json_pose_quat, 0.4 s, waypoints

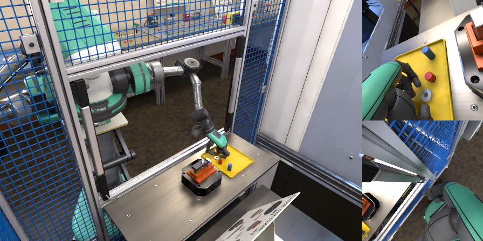R 281 -106 378, 18 79 -58, 35 -60 -72, 96, tips 15 -12 123, 21 106 124, 4 106 125, -13 107 122, -28 104 102. L 474 402 13, 0 -1 -100, -86 -50 1, 20, tips 16 -23 106, 17 -71 107, 6 -44 74, -10 -40 66, -22 -39 59. Base. Camera 1100 -258 821, -67 48 -56, 57 82 2
{"right": {"position": [0.281, -0.106, 0.378], "rotation": [0.429, -0.880, -0.120, -0.164], "gripper": 0.096, "thumb": [0.015, -0.012, 0.123], "index": [0.021, 0.106, 0.124], "middle": [0.004, 0.106, 0.125], "ring": [-0.013, 0.107, 0.122], "little": [-0.028, 0.104, 0.102]}, "left": {"position": [0.474, 0.402, 0.013], "rotation": [0.004, 0.867, -0.499, 0.000], "gripper": 0.020, "thumb": [0.016, -0.023, 0.106], "index": [0.017, -0.071, 0.107], "middle": [0.006, -0.044, 0.074], "ring": [-0.010, -0.040, 0.066], "little": [-0.022, -0.039, 0.059]}, "base": [0.000, 0.000, 0.000]}

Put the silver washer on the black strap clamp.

{"left": {"position": [0.478, 0.405, -0.003], "thumb": [0.016, -0.022, 0.106], "index": [0.016, -0.071, 0.107], "middle": [0.006, -0.043, 0.074], "little": [-0.021, -0.039, 0.059]}}
